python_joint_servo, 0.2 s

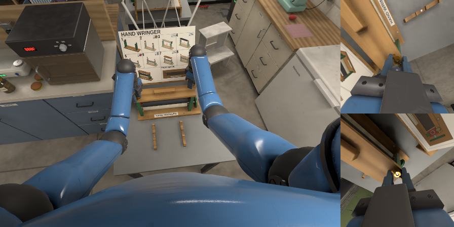R joints -2 37 65 0 -102 -51, 646 -199 224, 0 0 -100, 79 -61 0, 26. L joints -11 29 79 0 -108 -118, 592 120 224, 0 0 -100, -78 62 0, 26. Torso joints 823. Base. Head -7 62. Camera 94 -8 930, 47 -6 -88, -12 -99 0
right.servo_j([-0.030, 0.646, 1.129, 0.000, -1.773, -0.888])
right.gripper.move(0.026)
left.servo_j([-0.183, 0.504, 1.372, 0.002, -1.879, -2.056])
left.gripper.move(0.026)
torso.move(0.823)
base.move(0.000, 0.000, 0.000)
head.move(-0.120, 1.077)

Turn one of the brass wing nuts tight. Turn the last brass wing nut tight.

right.servo_j([-0.030, 0.647, 1.126, 0.000, -1.772, -0.872])
right.gripper.move(0.046)
left.servo_j([-0.183, 0.505, 1.370, 0.002, -1.878, -2.073])
left.gripper.move(0.046)
